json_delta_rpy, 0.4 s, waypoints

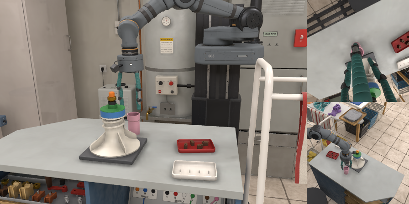R 384 -323 129, 0 1 -100, -32 95 1, 72. Camera 1385 13 436, -93 -23 -28, -24 97 -2

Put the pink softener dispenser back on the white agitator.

{"arm": {"position": {"x": 0.8, "y": 1.4, "z": -63.5}, "rotation": {"roll": -0.4, "pitch": 0.0, "yaw": 0.0}}}
